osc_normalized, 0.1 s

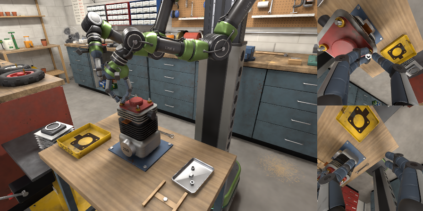R 534 -335 310, 0 0 -100, -59 -81 0, 70, tips 0 -45 145, 12 43 147, -12 43 146. L 590 -145 258, 0 0 -100, 70 -71 0, 7, tips 0 12 145, 12 -11 147, -12 -13 146. Base. Camera 1027 395 549, -70 -56 -44, -61 79 -4

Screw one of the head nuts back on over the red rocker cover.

[0.000, 0.000, 0.000, 0.000, 0.000, 0.000, -0.12, 0.000, 0.000, 0.000, 0.000, 0.000, 0.000, 0.000, 0.000, 0.000, -0.004, 0.001, 0.000, 0.015, -0.010, -0.267, 0.97, 0.000, -0.008, 0.000, 0.000, -0.031, 0.001, 0.000, 0.006, 0.000, 0.000, 0.000, 0.000]
